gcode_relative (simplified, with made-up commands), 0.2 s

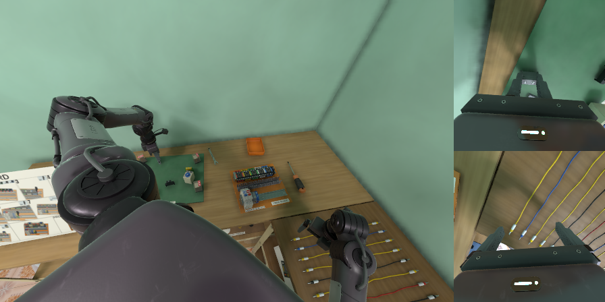R 431 -102 60, 0 0 -100, 0 -100 0, 110. L 246 718 53, 0 0 -100, -32 -95 0, 29. Base. Head 43 48. Camera 111 57 713, 49 45 -75, 68 -73 0

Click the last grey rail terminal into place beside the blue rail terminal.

T2 G91 G1 X1.0 Y-0.9 Z19.9 A0.0 B0.1 C-0.2 S0.4
